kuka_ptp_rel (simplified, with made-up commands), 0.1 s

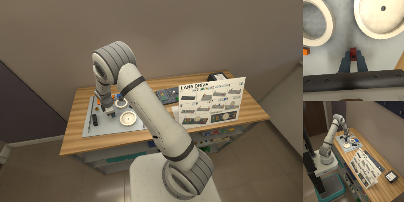R joints -37 47 101 0 32 114, 494 332 33, 0 0 -100, -97 -23 0, 13. Torso joints 598. Base. Head -9 52. Camera -2 139 763, 61 -9 -78, -15 -99 0

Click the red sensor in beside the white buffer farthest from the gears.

PTP_REL {A1 0.00, A2 -0.65, A3 0.12, A4 0.01, A5 0.53, A6 -0.01}
GRIP(0.0)
